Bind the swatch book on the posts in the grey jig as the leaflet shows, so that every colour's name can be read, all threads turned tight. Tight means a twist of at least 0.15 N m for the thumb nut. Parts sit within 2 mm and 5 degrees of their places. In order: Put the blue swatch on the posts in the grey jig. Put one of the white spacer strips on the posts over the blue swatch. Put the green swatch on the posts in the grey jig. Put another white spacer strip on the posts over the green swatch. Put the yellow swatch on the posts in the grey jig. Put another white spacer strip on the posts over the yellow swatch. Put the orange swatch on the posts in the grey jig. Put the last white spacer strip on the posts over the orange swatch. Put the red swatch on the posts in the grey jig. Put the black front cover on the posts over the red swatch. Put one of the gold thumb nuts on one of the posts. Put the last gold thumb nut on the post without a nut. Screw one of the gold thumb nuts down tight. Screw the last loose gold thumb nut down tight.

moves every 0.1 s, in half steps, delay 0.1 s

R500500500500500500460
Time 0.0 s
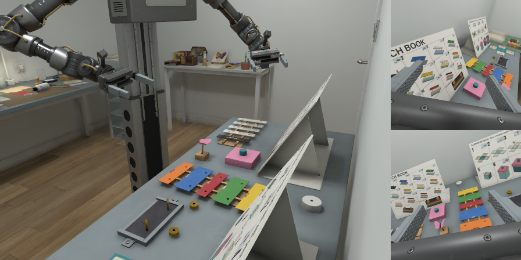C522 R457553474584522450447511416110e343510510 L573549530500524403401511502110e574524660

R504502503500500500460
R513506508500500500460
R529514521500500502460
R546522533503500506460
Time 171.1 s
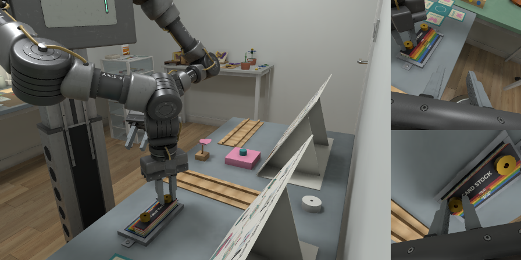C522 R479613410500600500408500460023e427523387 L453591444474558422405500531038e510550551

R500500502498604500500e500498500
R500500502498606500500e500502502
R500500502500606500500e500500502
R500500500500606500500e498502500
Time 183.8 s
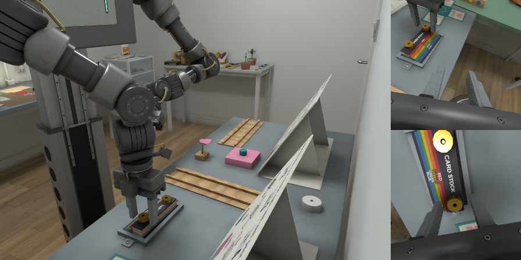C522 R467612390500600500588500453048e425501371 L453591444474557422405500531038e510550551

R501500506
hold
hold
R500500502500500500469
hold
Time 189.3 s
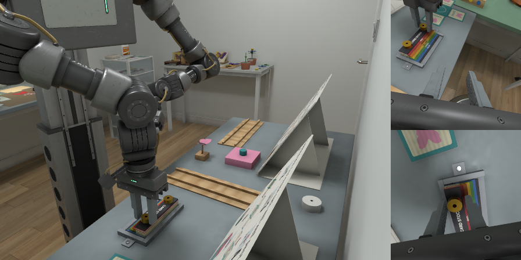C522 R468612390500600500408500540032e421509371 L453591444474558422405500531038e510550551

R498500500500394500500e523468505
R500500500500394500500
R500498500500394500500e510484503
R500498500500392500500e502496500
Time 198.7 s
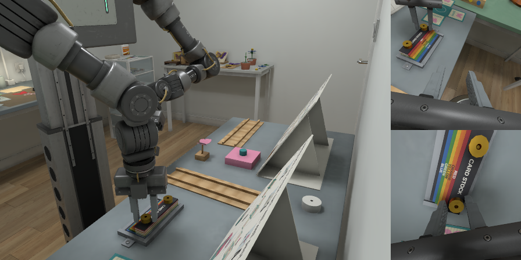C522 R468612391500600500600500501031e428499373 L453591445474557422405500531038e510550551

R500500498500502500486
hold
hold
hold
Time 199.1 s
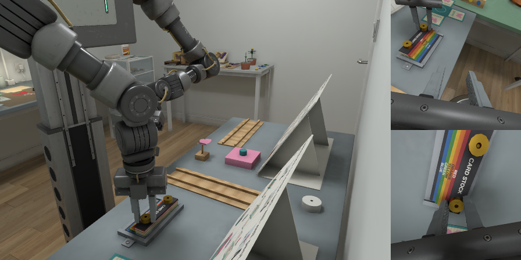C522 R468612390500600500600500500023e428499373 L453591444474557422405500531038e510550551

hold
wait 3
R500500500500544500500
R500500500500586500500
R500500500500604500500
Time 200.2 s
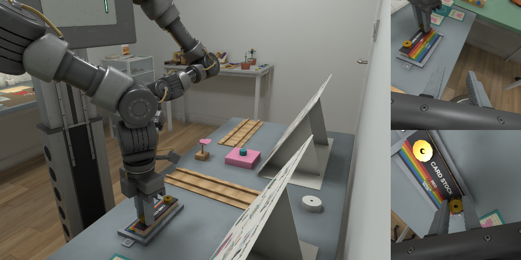C522 R468612390500600500562500421022e423506371 L453591444474558422405500531038e510550551

R500500502500604500500
R500500502500606500500
R500500502500606500500
R500502502500606500500
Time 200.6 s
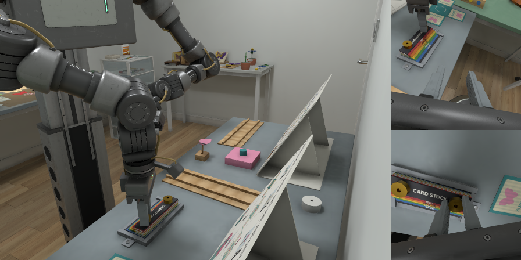C522 R468612390500600500488500401022e419512371 L453591444474558422405500531038e510550551

R500502502500606500500
R500500502500606500500
R500500502500604500500
R500502502500606500500
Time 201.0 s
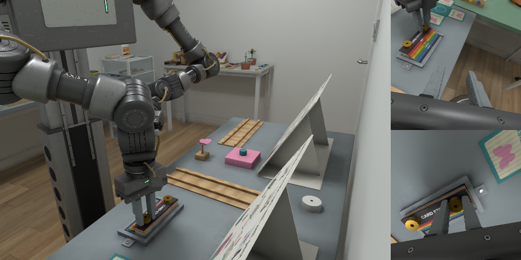C522 R468612390500600500422500438022e416518372 L453591444474558422405500531038e510550551

R500502502500606500500
R498500502500606500500e498508502
R500500502500606500500e504496500
R500500502500606500500e504498501
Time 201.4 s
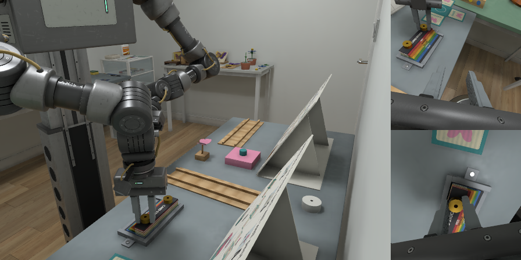C522 R468612390500600500401500512022e414522373 L453591444474558422405500531038e510550551

R502500502500606500500e504498501
R500502502500606500500e502500502
R500500502500606500500e502500502
R500500502500606500500e502500502
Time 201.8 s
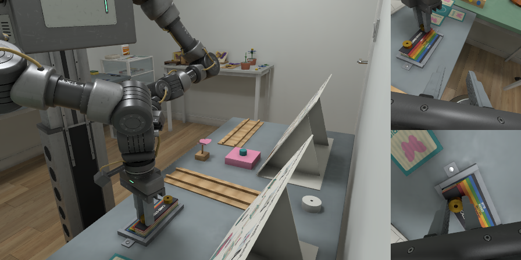C522 R468613390500600500446500584022e414522373 L453591444474558422405500531038e510549551

R500502502500606500500e502502502
R500502502500606500500e502502502
R500502502500606500500
R500502502500606500500e500504502
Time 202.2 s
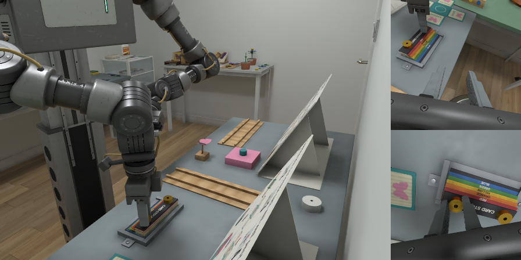C522 R468613390500600500511500599022e414522373 L453591444474558422405500531038e510550551

R500502502500600500500
R500502502500564500500
R500502502500524500510
hold
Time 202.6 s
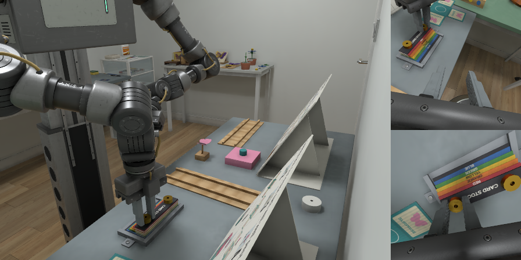C522 R468613390500600500571500571022e413524374 L453591444474558422405500531038e510550551

hold
hold
R498498498500492500500
R498498498500456500500e507484493
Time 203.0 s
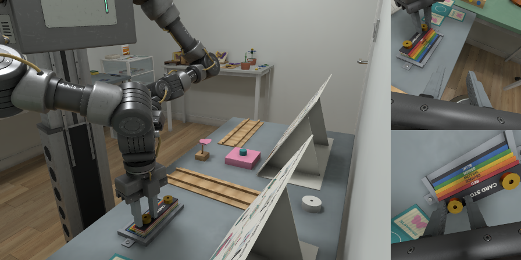C522 R468613391500600500571500570032e413524374 L453591445474557422405500531038e510550551

R500500500500418500500
R502500500500398500500
R500500500500392500500
R500498500500394500500
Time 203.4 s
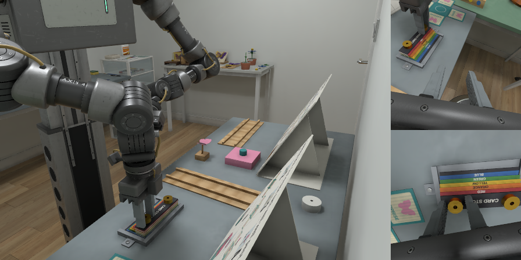C522 R468613390500600500528500596032e415520373 L453591444474557422405500531038e510550551

R500498500500396500500e517470494
R500500500500394500500
R500500498500394500500
R500500500500394500500
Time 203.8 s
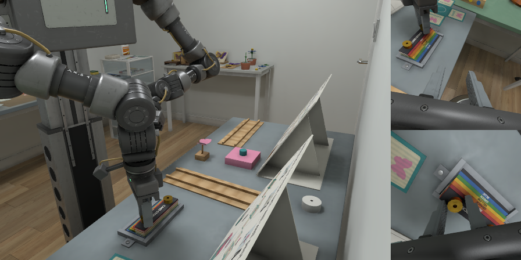C522 R468613390500600500451500587032e418514371 L453591444474558422405500531038e510550551

R500498500500394500500e518470500
R500498500500394500500
R500500500500396500500
R498500500500394500500
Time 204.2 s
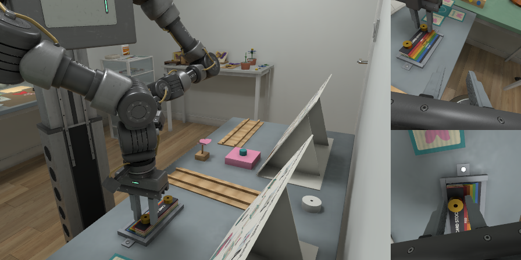C522 R468613390500600500404500527032e422508371 L453591444474557422405500531038e510550551

R500498500500394500500e523468505
R500500500500392500500e515478504
R500500500500392500500e504494501
R500500500500394500500
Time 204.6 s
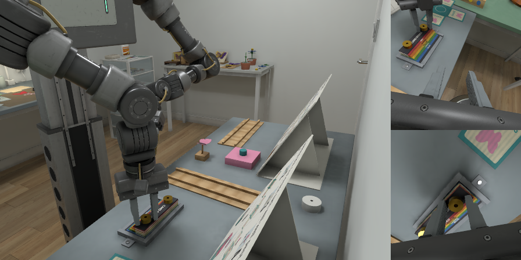C522 R468613390500600500413500451032e425503372 L453591444474557422405500531038e510550551

R500500500500394500500e500498500
R500500500500394500500e498502498
R498500500500392500500e498502498
R500498500500394500500e500498500
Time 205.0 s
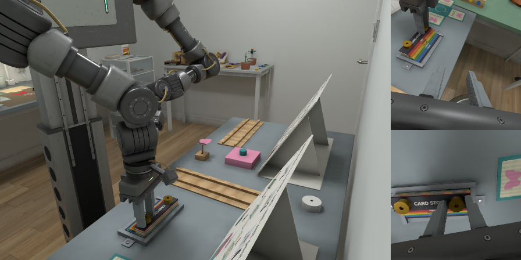C522 R468613390500600500473500404032e426503372 L453591444474557422405500531038e510550551

R500500500500394500500e500500500
R500500500500394500500e500504500
R500500500500392500500e500502500
R500500500500392500500e500500500
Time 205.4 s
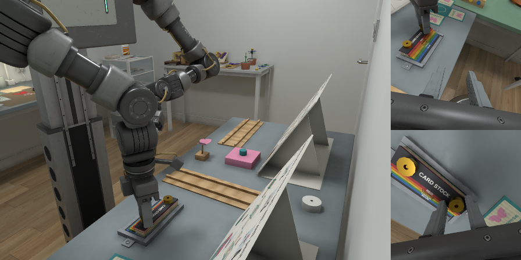C522 R468613390500600500549500413032e426502372 L453591445474558422405500531038e510550551

R500500500500394502500e500504502
R500500500500394502500
R498500500500402500500
R500498500500436500500
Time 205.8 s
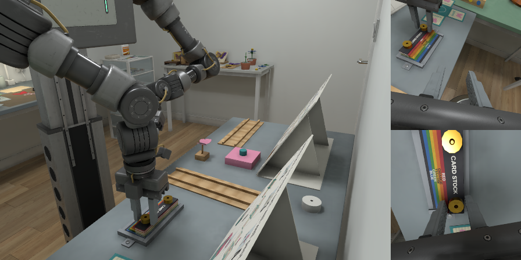C522 R468613390500600500596500473032e426502372 L453591444474558422405500531038e510550551

R500498500500478500500
hold
hold
R500500500500500500485
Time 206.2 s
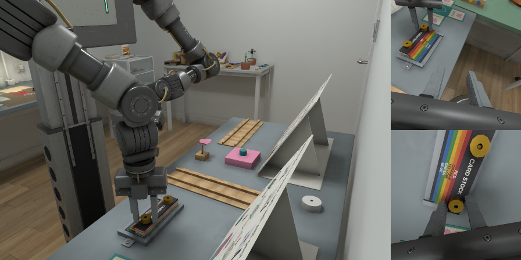C522 R468613390500600500600500502032e428500373 L453591445474557422405500531038e510550551

hold
hold
hold
hold
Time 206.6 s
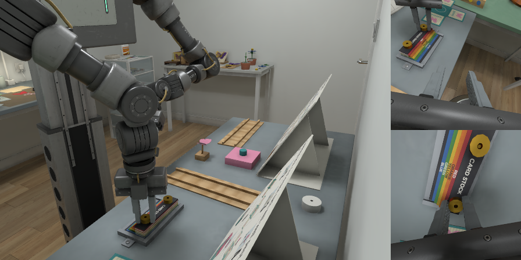C522 R468613390500600500600500502023e428500373 L453591444474557422405500531038e510550551

hold
R500500500500544500500
R500500502500588500500
R498500500502606500500
R500500500502606498500
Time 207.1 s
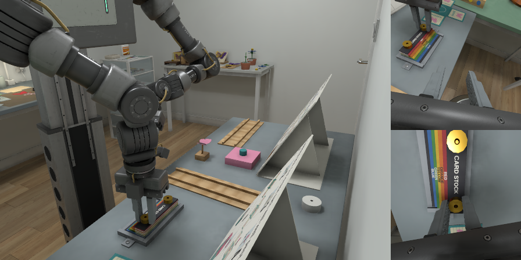C522 R468613390500600500592500462023e426502372 L453591444474558422405500531038e510550551

R500500502500608500500
R500502502500606500500
R500502502500608500500
R500500502500606500500
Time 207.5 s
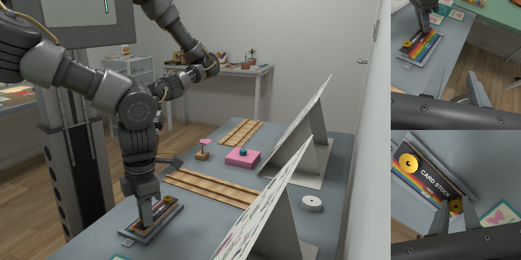C522 R468613390500600500538500408023e421509371 L453591444474558422405500531038e510550551

R500500502500608500500
R500502502500608500500
R500502502500606500500
R498502502500606500500
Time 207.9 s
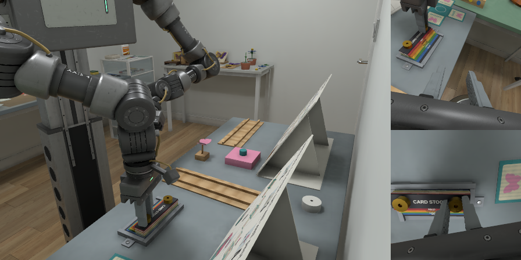C522 R468613390500600500461500408023e418515371 L453591444474558422405500531038e510550551

R498502502500608500500
R500502502500608500500
R500502502500606500500
R500502502500606500500e495514507
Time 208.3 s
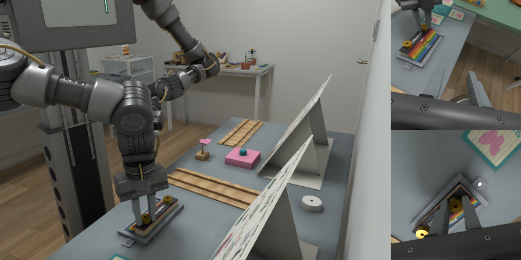C522 R468613390500600500407500463023e415520373 L453591444474558422405500531038e510550551

R500502502500606500500e499506504
R500502502498608500500e502500502
R500502502500606500500e504498500
R500502502500606500500e502500502
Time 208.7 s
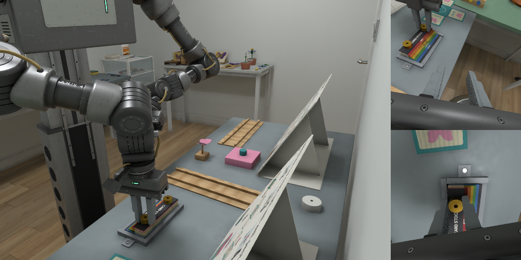C522 R468613390500600500409500541023e414522373 L453591444474558422405500531038e510550551

R500502502500606500500e502500502
R500502502500608500500e502502502
R500502502500608500500e502502502
R502502502500606500500e500500502
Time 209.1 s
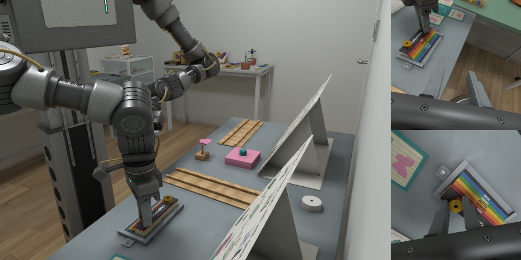C522 R468613390500600500465500594023e414522373 L453591444474558422405500531038e510550551

R502502502500604500500e500502502
R500502502500606500500e500500500
R500502502500608500500
R500502502500600500500
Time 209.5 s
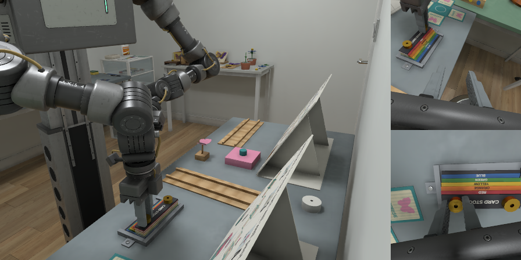C522 R468613390500600500541500591023e414522373 L453591444474558422405500531038e510550551

R500502502500562500500
R500502502500522500510
R500502502500504500509
hold
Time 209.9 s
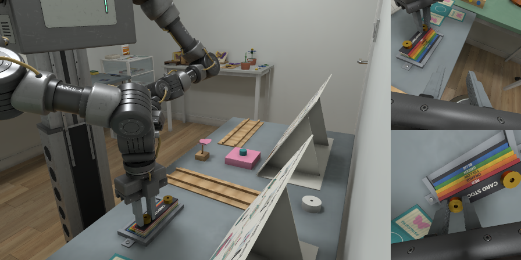C522 R468613390500600500573500569024e413525375 L453591444474558422405500531038e510550551

hold
R500498498500492500500
R500498498500456500500e507484493
R500498500500416500500
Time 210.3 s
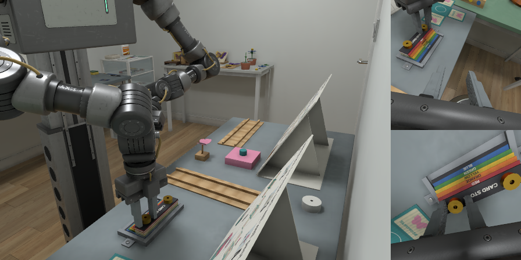C522 R468613390500600500568500573032e413525375 L453591444474557422405500531038e510550551

R500500500500396500500
R500500500500394500500
R500500500500394500500e513472492
R500498500500394500500
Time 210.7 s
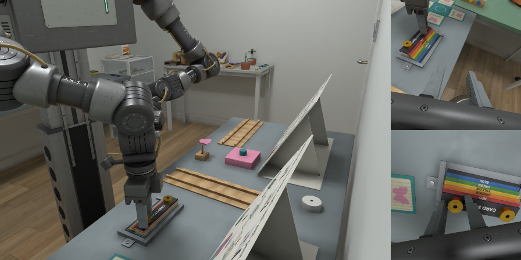C522 R468613390500600500500500600032e415520373 L453591444474557422405500531038e510550551

R500498498500394500500
R500500500500396500500
R500500500500394500500e516470496
R500500500500392500500
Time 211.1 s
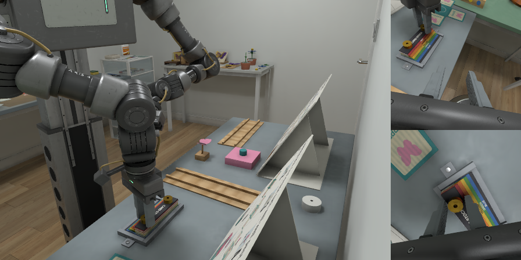C522 R468613390500600500429500571032e418515371 L453591444474557422405500531038e510550551

R500498500500394500500
R500498502500394500500
R500498500500394500500
R500500500500394502500e519468504
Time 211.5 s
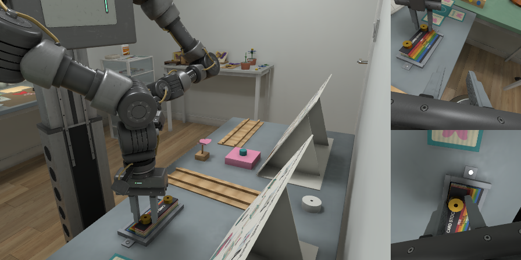C522 R468613390500600499400500499032e422509371 L453591444474557422405500531038e510550551

R500500500500394500500
R500500500500392500500e512480502
R498500500500394500500e506494501
R500498500500394500500e502498500
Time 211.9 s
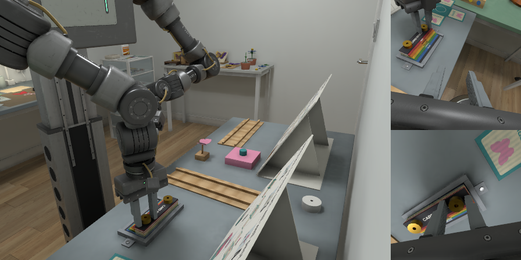C522 R468613390500600499430500429032e425503372 L453591445474557422405500531038e510550551

R500498500500394500500e502496500
R500500500500394500500e500500500
R500500500500392502500e502498502
R500500500500392502500e502498502
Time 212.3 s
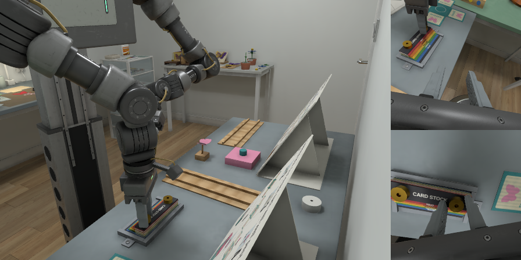C522 R468613390500600500500500400032e426502372 L453591444474557422405500531038e510550551

R500500500500394500500e500500500
R500500500502394500500e496502499
R498500500502394500500e498500498
R500500500500394500500e500498500
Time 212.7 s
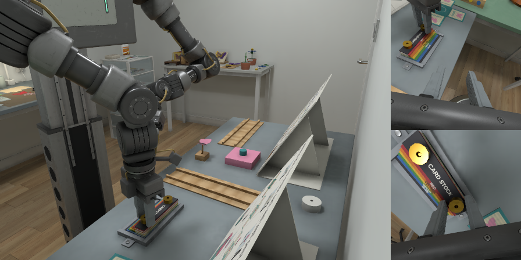C522 R468613390500600500578500437032e426502372 L453591444474557422405500531038e510549551

R500500500500394500500
R500498500500402500500
R500498500500436500500
R500500500500476500500
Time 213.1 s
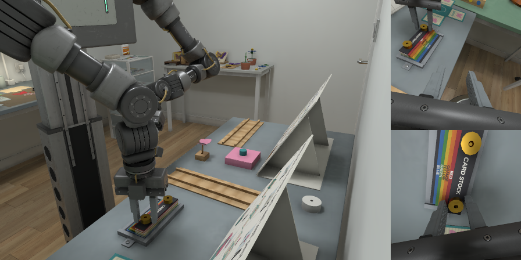C522 R468613390500600500600500495032e427500373 L453591444474557422405500531038e510550551

hold
hold
R498500500500500500481
hold
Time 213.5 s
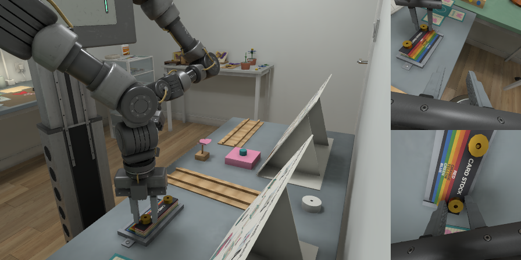C522 R468613390500600500600500500031e428499373 L453591444474558422405500531038e510550551

R500498500
hold
hold
hold
hold
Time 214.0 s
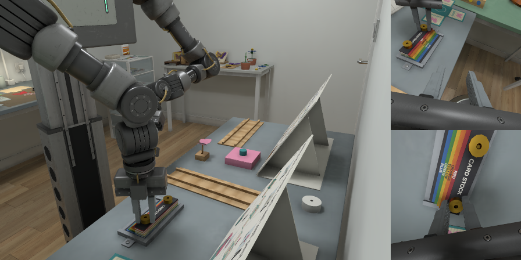C522 R468613390500600500600500500022e428499373 L453591444474557422405500531038e510550551

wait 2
R500500500500546500500
R500500500500592500500
R500500500500612500500
R500500500500612500500
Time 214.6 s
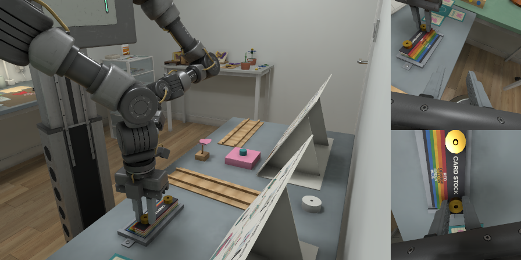C522 R468613390500600500591500458022e426502372 L453591444474557422405500531038e510550551

R500500500500610500500
R498500500500610500500
R500500500500612500500
R500500500500612500500
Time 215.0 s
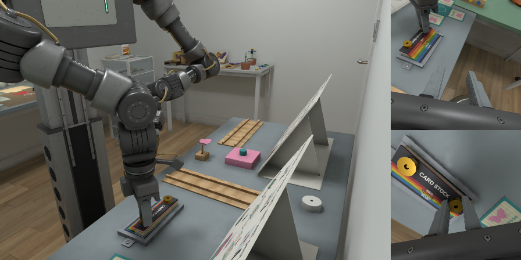C522 R468613390500600500521500402022e420510371 L453591444474557422405500531038e510550551

R500500502500610500500
R500500502500610500500
R500500502500610500500
R500500502500612500500
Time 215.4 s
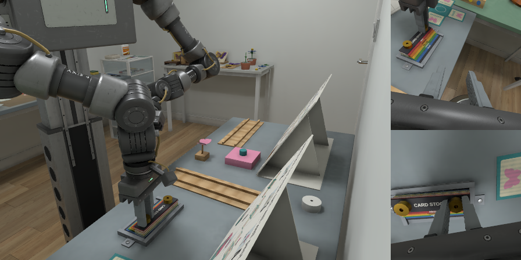C522 R468613390500600500452500412022e418515371 L453591444474558422405500531038e510550551

R500500502500610500500
R500500504500610500500
R500500504500612500500
R500500504500608500500e497510504
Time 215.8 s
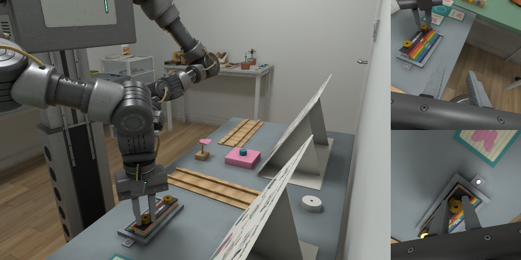C522 R468613390500600500403500476022e415521373 L453591444474558422405500531038e510550551

R500500504500588500500
R500500504500568500500e500502502
R500500504500558500500e502498500
R500500504500556500500
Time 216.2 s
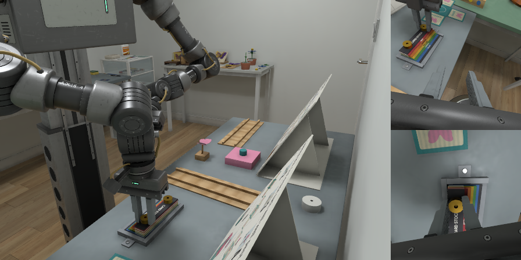C522 R468613390500600500407500536022e414523373 L453591444474558422405500531038e510550551

R500500504500556500500e502498502
R500500504500552500500e506492499
R502500504500532500500
hold
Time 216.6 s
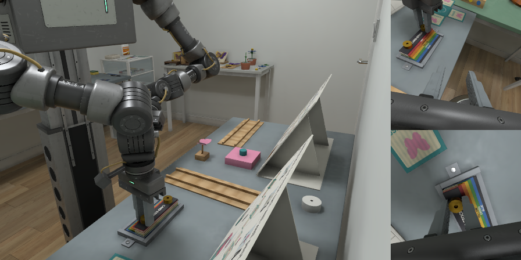C522 R467613390500600499427500568022e414522373 L453591444474558422405500531038e510549551

hold
R502500504502522500500
R502500504502538500500
R502500504500528500500
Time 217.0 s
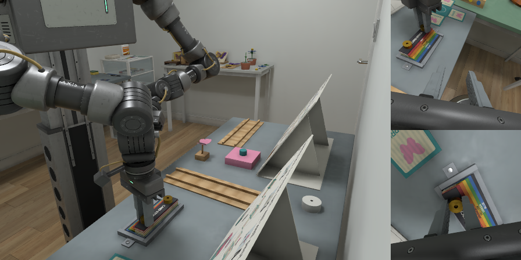C522 R468613390499600500439500579022e414523374 L453591444474558422405500531038e510550551

hold
hold
R500500500500500500500
hold
hold
